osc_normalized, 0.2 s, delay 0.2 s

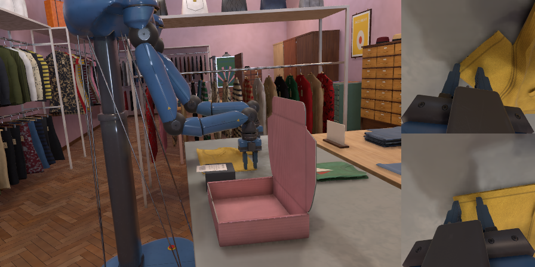R 486 -165 16, -1 1 -100, -100 1 1, 32. L 576 135 16, 0 0 -100, -100 0 0, 32. Base. Camera 203 -1455 430, 5 98 -19, 100 -7 -7

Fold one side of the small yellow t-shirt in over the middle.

[0.001, 0.000, -0.019, 0.000, 0.000, 0.000, 0.32, 0.001, 0.000, -0.013, 0.000, 0.000, 0.000, 0.31, 0.000, 0.000, 0.000]
